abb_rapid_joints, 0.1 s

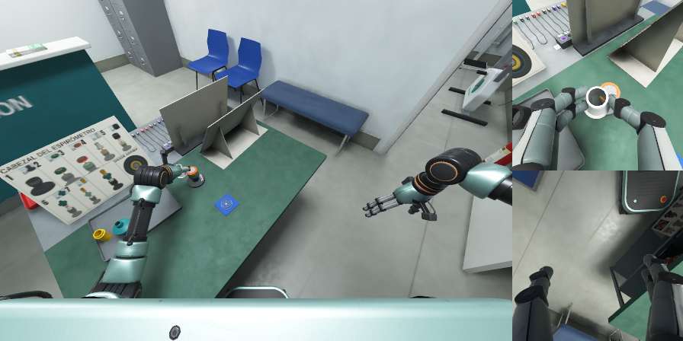R joints -17 87 116 80 -76 -63, 381 -448 203, 0 0 -100, 0 100 0, 126, tips 0 -75 146, 12 74 147, -12 74 147. L joints 5 16 105 8 -66 102, 599 332 154, 70 8 -71, 12 -99 0, 23, tips 0 20 145, 12 -20 146, -12 -20 146. Torso joints 774. Base. Head 0 52. Camera 127 -1 749, 61 0 -79, 0 -100 0
T_ROB_R: MoveAbsJ [-16.8,86.9,115.9,79.9,-76.4,-63.4], vmax, fine, tool0;
T_ROB_R: g_MoveTo 126.1;
T_ROB_R: Set_thumb [0.0,-74.9,145.6];
T_ROB_R: Set_index [11.5,73.6,146.7];
T_ROB_R: Set_middle [-11.5,73.6,146.7];
T_ROB_L: MoveAbsJ [5.2,16.3,105.4,8.5,-65.7,102.0], vmax, fine, tool0;
T_ROB_L: g_MoveTo 23.3;
T_ROB_L: Set_thumb [0.0,20.4,144.9];
T_ROB_L: Set_index [11.5,-19.8,146.1];
T_ROB_L: Set_middle [-11.5,-20.2,146.3];
Set_torso [774.0];
Set_base [0.0,0.0,0.0];
Set_head [0.0,52.0];

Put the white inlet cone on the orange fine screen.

T_ROB_R: MoveAbsJ [-17.7,88.4,115.9,80.7,-74.9,-63.1], vmax, fine, tool0;
T_ROB_L: MoveAbsJ [11.4,10.7,98.7,4.6,-66.4,99.1], vmax, fine, tool0;
T_ROB_L: g_MoveTo 8.8;
T_ROB_L: Set_thumb [0.0,9.4,141.3];
T_ROB_L: Set_index [11.5,-11.0,143.5];
T_ROB_L: Set_middle [-11.5,-11.0,143.6];
